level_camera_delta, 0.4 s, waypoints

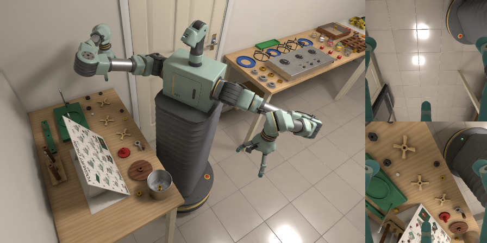R -374 825 1139, 0 100 0, 87 0 -49, 140, tips 0 -78 147, 68 39 147, -68 39 147. L 384 825 565, -1 100 -1, -87 0 49, 142, tips 0 82 147, 71 -41 147, -71 -41 147. Base. Camera 1113, 5 73 68, 100 -7 0

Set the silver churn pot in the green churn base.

R500500496500500500499t500500500i500499500m500499500 L500502496500500500500 B496490536
